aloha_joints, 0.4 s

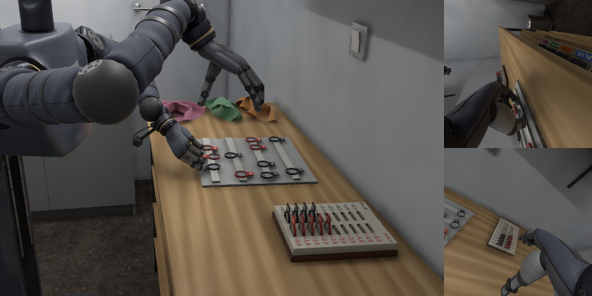R joints 107 40 -76 116 -104 97 -107, 494 -119 314, 0 0 -100, 100 0 0, 96, tips 15 -12 123, 21 106 124, 4 106 125, -13 107 122, -28 104 102. L joints 35 72 -77 140 -8 -38 7, 411 176 26, 75 13 -64, -19 98 -1, 16, tips 15 -25 124, 15 -69 125, 6 -44 74, -10 -40 66, -21 -39 60. Torso joints 638. Base. Camera 521 -1100 627, -4 92 -39, 100 5 3
[0.602, 1.254, -1.345, 2.444, -0.135, -0.671, 0.127, 0.17, 0.015, -0.025, 0.124, 0.015, -0.069, 0.125, 0.006, -0.044, 0.074, -0.010, -0.040, 0.066, -0.021, -0.039, 0.060, 1.860, 0.704, -1.335, 2.023, -1.814, 1.687, -1.869, 1.00, 0.015, -0.012, 0.123, 0.021, 0.106, 0.124, 0.004, 0.106, 0.125, -0.013, 0.107, 0.122, -0.028, 0.104, 0.102, 0.638, 0.000, 0.000, 0.000]

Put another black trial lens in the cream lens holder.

[0.621, 1.255, -1.380, 2.430, -0.172, -0.656, 0.155, 0.07, 0.015, -0.032, 0.125, 0.016, -0.063, 0.125, 0.006, -0.044, 0.075, -0.010, -0.040, 0.066, -0.021, -0.039, 0.060, 1.861, 0.703, -1.335, 2.023, -1.813, 1.687, -1.869, 1.00, 0.015, -0.012, 0.123, 0.021, 0.106, 0.124, 0.004, 0.106, 0.125, -0.013, 0.107, 0.122, -0.028, 0.104, 0.102, 0.638, 0.000, 0.000, 0.000]
